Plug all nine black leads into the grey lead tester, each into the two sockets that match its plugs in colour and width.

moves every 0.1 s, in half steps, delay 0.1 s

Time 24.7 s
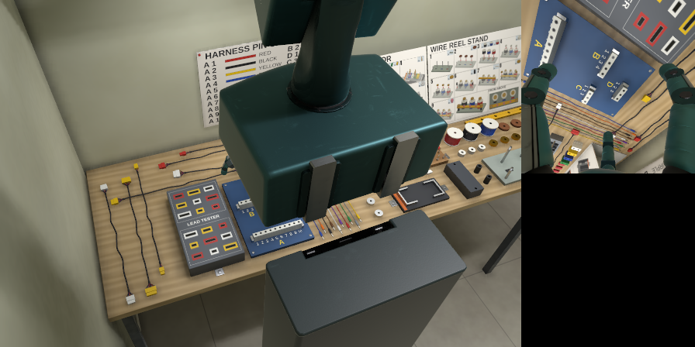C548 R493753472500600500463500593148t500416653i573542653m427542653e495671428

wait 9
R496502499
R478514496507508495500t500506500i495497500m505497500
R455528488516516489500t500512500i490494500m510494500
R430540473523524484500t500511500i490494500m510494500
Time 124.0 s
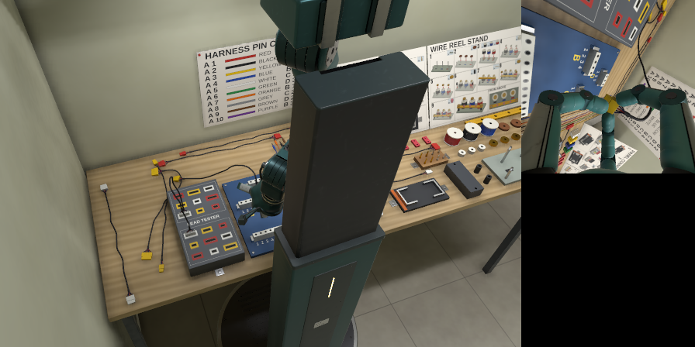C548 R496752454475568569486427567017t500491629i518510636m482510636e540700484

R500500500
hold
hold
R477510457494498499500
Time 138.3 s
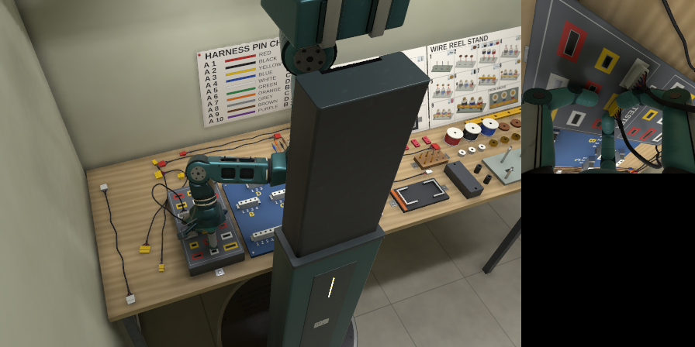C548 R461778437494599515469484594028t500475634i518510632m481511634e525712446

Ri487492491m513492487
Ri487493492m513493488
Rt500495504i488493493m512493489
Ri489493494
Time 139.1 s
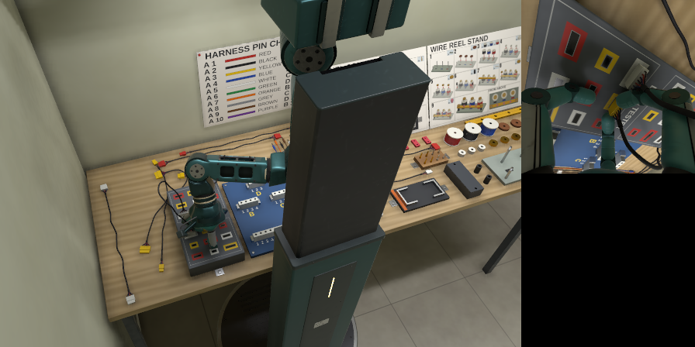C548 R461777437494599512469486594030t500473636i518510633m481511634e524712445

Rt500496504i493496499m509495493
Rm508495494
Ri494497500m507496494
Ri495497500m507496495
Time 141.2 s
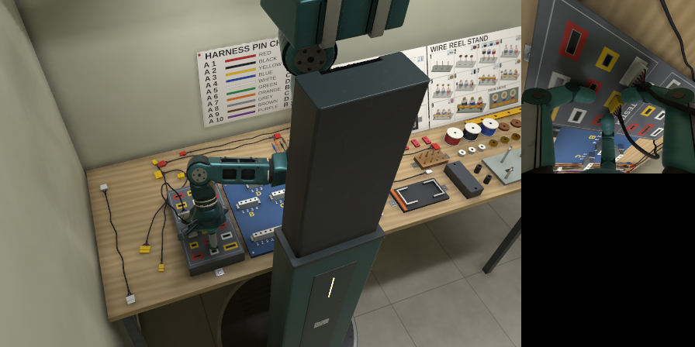C548 R461776437492597521469477592039t500472638i526515638m478513636e526712446

Rt500502499i496498498
Rt500502499
R500500500
hold
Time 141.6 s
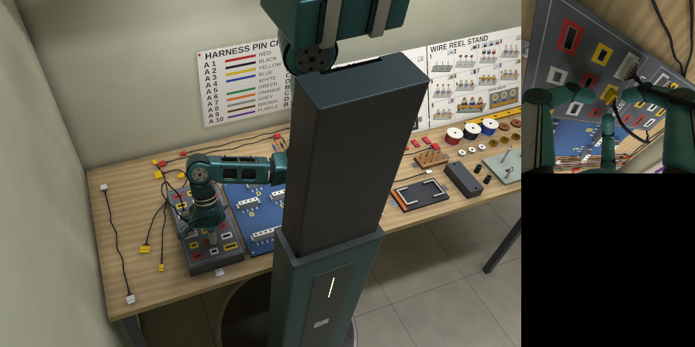C548 R461772438491597525469474591037t500473637i524514637m478513636e526712446

Rt500502499i497498499m502499500
R500500500500498500500t500508499i492496499m507496500
Rt500503500i497498499m502499500
R498500502500498500500t500504498i493496496m506496496
Rt500499500i498499500m502499500
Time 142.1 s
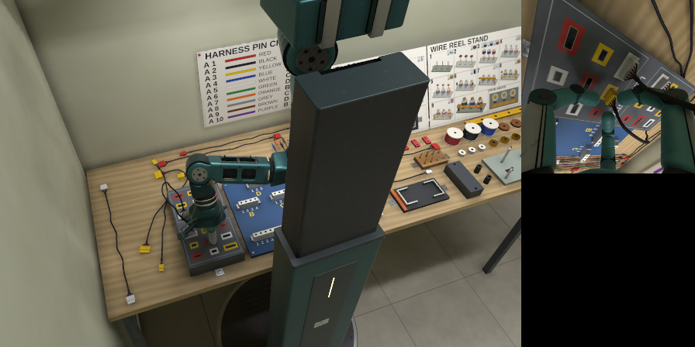C548 R461772438491597525468474591026t500479636i519511636m482511636e526712446

R500500500t500503501i497498501m503498501
Ri498499502m502499502
Rt500504501i497498501m503498501
Rt500502498i496498498m504498498
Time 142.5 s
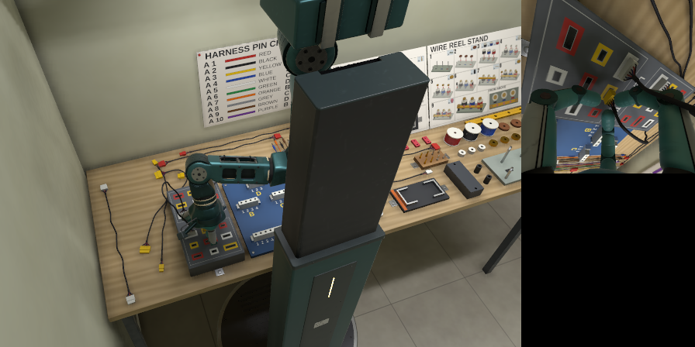C548 R460772438491597525467474591020t500481636i515509636m485509636e525712446

Rt500502500i499499500m501499500
Rt500504498i495497497m505497497
Rt500508495i489494492m511494492
Rt500500501i501501501m499501501
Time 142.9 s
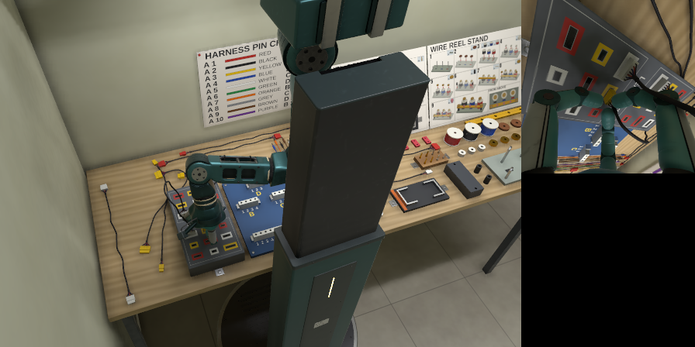C548 R460772438491597525467474591013t500484636i512507636m488507636e525712446

hold
hold
R500506500t500499501
R500512500
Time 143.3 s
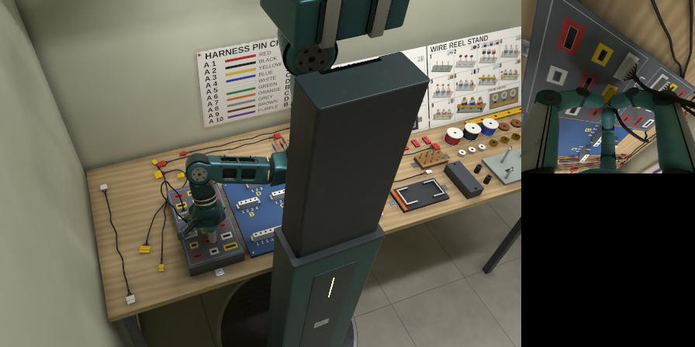C548 R460772438491597525467474591012t500485636i512507636m488507636e525712446

R500512500
R500510500
R500512500
R500512500m502499499
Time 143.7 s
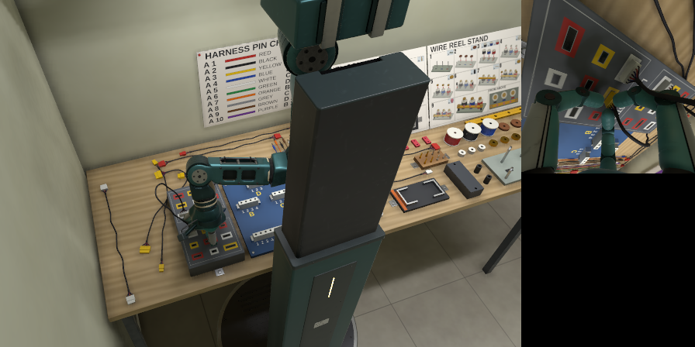C548 R460774438491596525467474591016t500485637i514508637m485509637e525712446

R500514502
R500514502m503498500
R502514502i498499500
R502516502i498499501
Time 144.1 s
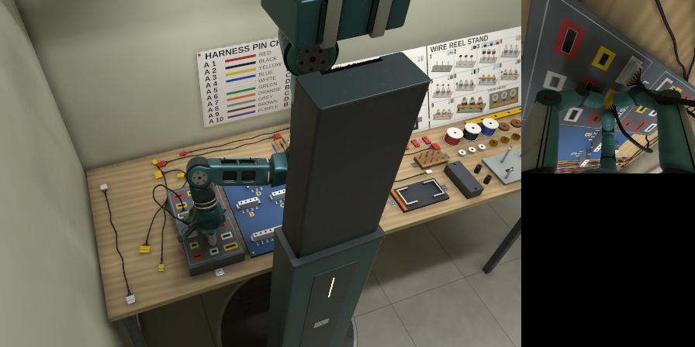C548 R460775438491596525467474591016t500485637i514508636m485509636e525712446

Rm504498501
hold
R502510500i497498502
R502502500m505497502
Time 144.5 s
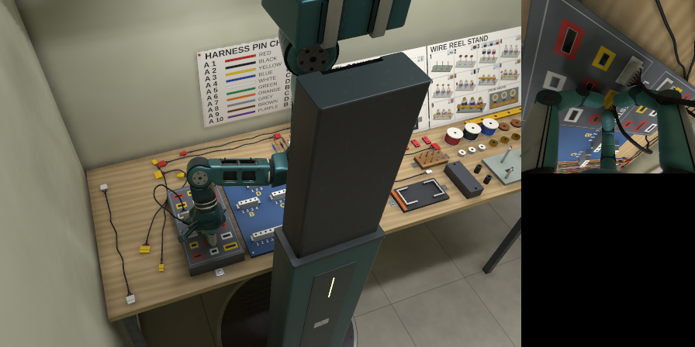C548 R460775438490596525468473591017t500485637i515508635m485509635e525712446

R502494500m505497501
R502490500
R500492500i497498499
Ri497498498m503498498
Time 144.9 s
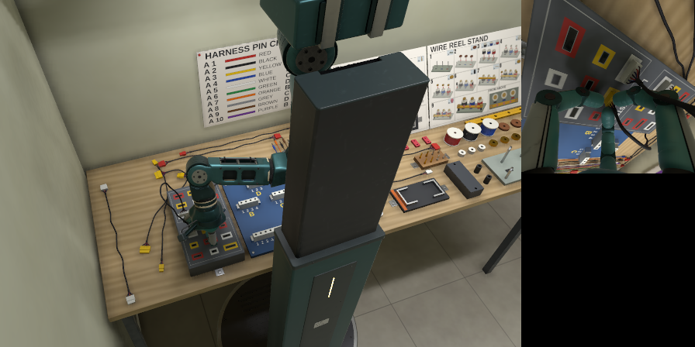C548 R460774438491597525467474591014t500485637i514508638m487507639e525712446

Rm502499497
Ri498499498
R500498498t500499500i499500498m501500498
R500492498t500493500i505503498m495503498
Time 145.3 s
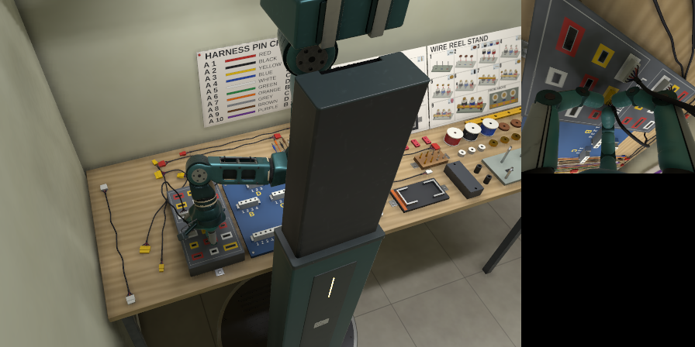C548 R460773438491597525467474591013t500485637i513507638m488507637e525712446

R500486498t500489500i511506498m489506498
R503484494i511506500m489506500
R507482485i507504501
R512482468
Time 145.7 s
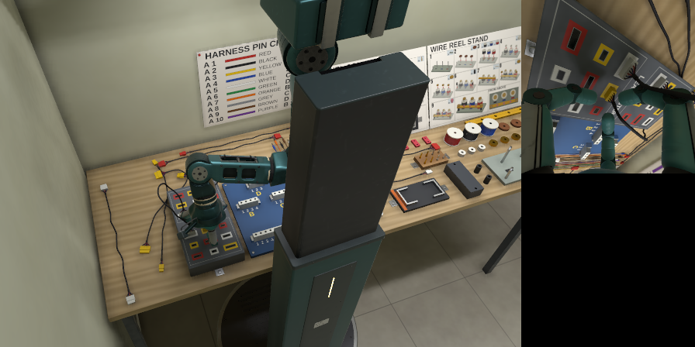C548 R461770437491597525467474591034t500474637i522513636m479512635e526712446

R517482452m499501501
R520480445
R521480443
R520480445
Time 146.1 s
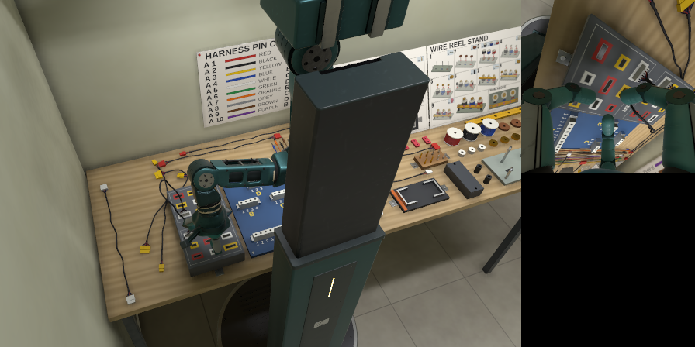C548 R465766427491596525467473591037t500473637i523514636m477513636e527712448

R520482449
R512490470
R504496491
hold
